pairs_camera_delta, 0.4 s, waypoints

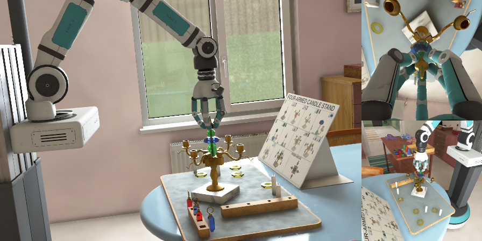R 98 12 1505, 8 98 17, -83 -3 56, 21, tips 0 -20 147, 19 -7 147, 11 14 147, -10 14 147, -17 -5 147. Base. Camera 543, -9 -98 -17

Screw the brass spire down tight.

position x=+0 y=+3 z=+0 rotation rx=+4.4 ry=+47.7 rz=+7.8 grip=-17 thumb thumb_x=+0 thumb_y=+11 thumb_z=-6 index index_x=-17 index_y=+6 index_z=-9 middle middle_x=-9 middle_y=-12 middle_z=-9 ring ring_x=+9 ring_y=-13 ring_z=-9 little little_x=+16 little_y=+5 little_z=-10 | base forward=+0 left=+0 turn_left=+0.0
